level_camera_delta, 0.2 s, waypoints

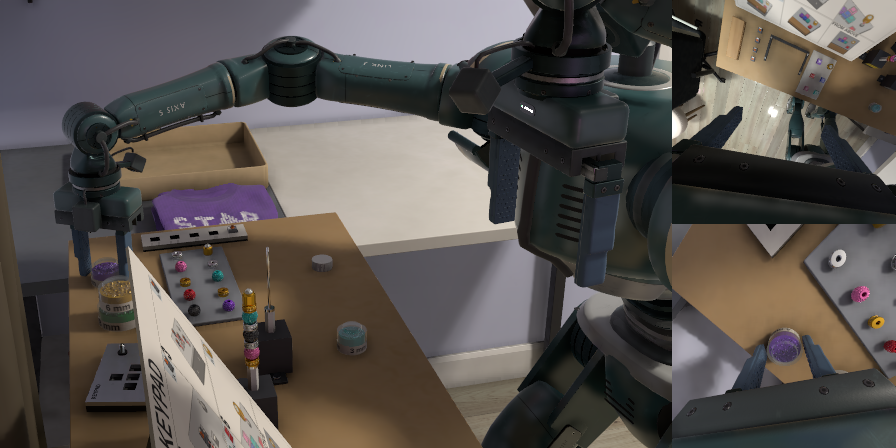R -329 632 1231, -1 100 0, 97 1 -24, 51. L 160 325 686, 0 100 0, -39 0 92, 110. Base. Camera 654, 0 42 91, 100 0 0

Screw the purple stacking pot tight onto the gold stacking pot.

R500500500500500500483 B500500500
